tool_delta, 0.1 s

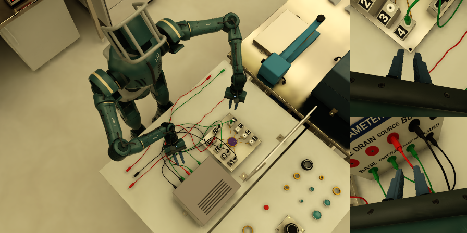R 17 1676 399, 31 66 -68, -91 2 -40, 20. L 316 1671 716, -1 94 -34, -94 11 33, 20. Base. Camera 1783, -1 93 37, 100 1 0

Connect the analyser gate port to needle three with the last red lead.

R499556492474500522500 L479508487501470515500 B500500500
